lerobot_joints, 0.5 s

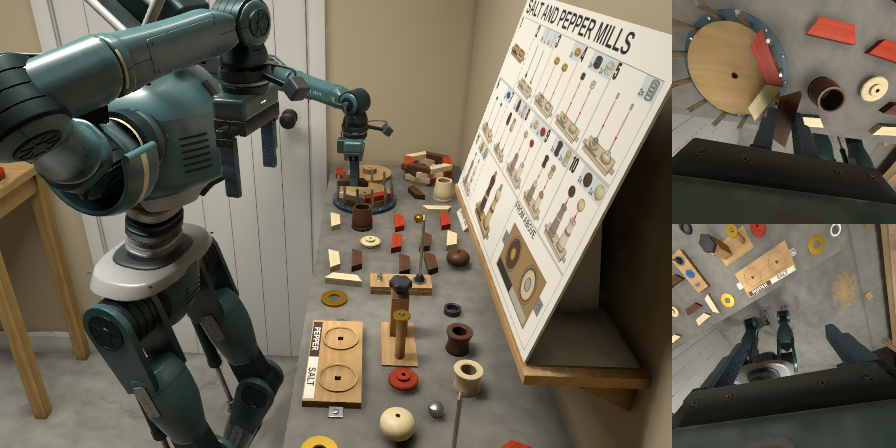R joints 138 52 -100 123 -50 97 -109, 300 -184 367, 0 0 -100, 0 -100 0, 110. L joints 104 106 -113 125 -99 84 32, 274 447 105, 1 0 -100, 20 -98 0, 23. Torso joints 456. Base. Camera 646 -853 662, -28 85 -45, 95 31 0
{"right_j1.pos": 138.2, "right_j2.pos": 51.7, "right_j3.pos": -100.3, "right_j4.pos": 123.1, "right_j5.pos": -50.1, "right_j6.pos": 97.3, "right_j7.pos": -108.7, "right_grip.pos": 100, "left_j1.pos": 103.5, "left_j2.pos": 106.0, "left_j3.pos": -113.1, "left_j4.pos": 125.0, "left_j5.pos": -98.8, "left_j6.pos": 83.5, "left_j7.pos": 31.8, "left_grip.pos": 21, "t1.pos": 456.2, "forward.pos": 0.0, "left.pos": 0.0, "turn_left.pos": 0.0}

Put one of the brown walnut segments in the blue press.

{"right_j1.pos": 138.3, "right_j2.pos": 51.6, "right_j3.pos": -100.3, "right_j4.pos": 123.0, "right_j5.pos": -50.0, "right_j6.pos": 97.5, "right_j7.pos": -108.7, "right_grip.pos": 100, "left_j1.pos": 99.4, "left_j2.pos": 114.8, "left_j3.pos": -108.5, "left_j4.pos": 121.9, "left_j5.pos": -99.0, "left_j6.pos": 83.6, "left_j7.pos": -38.5, "left_grip.pos": 0, "t1.pos": 454.7, "forward.pos": 0.1, "left.pos": -0.2, "turn_left.pos": 0.0}
